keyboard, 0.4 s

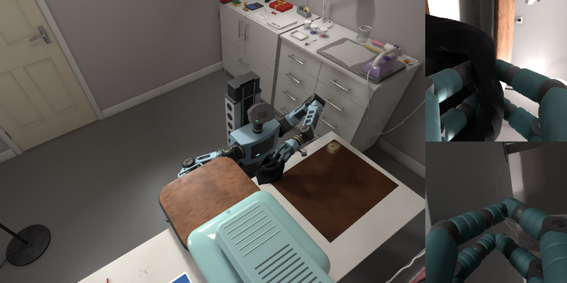R -259 1335 576, 14 -18 -97, 23 96 -14, 0, tips 16 4 128, 19 12 134, -19 4 132, -19 -5 132. L 253 1142 880, -78 20 -59, -15 -98 -12, 1, tips 18 0 128, 19 -16 129, -19 -18 130, -19 0 128. Camera 1991, -6 74 67, 100 7 0

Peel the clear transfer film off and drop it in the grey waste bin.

R> d42 f8 s27 L> x1
